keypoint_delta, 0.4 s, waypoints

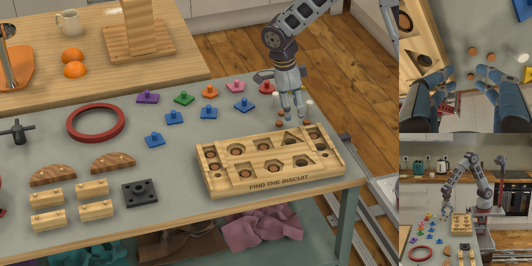R 210 1057 1418, 17 99 1, -6 0 100, 39, tips 18 -27 146, 18 28 146, -18 27 147, -18 -27 146. Base. Camera 1126, -3 62 78, 100 5 0

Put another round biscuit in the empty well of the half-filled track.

R485530517496499499500499499t500500500i500500500m500500500r500500500
